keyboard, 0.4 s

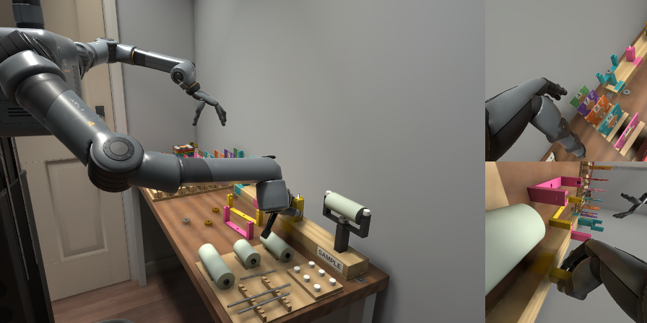R 163 409 848, 75 52 41, -47 -1 88, 16, tips 16 29 123, 25 62 125, 6 62 124, -14 43 56. L -135 223 1285, 0 100 0, -99 0 -16, 96, tips 17 13 122, 29 -106 123, 6 -107 125, -18 -107 121. Base. Camera 476, 0 29 96, 100 -2 0

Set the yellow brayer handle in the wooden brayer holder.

R> r1 z5 thumb -2 -25 7 index 1 14 4 middle 0 12 4
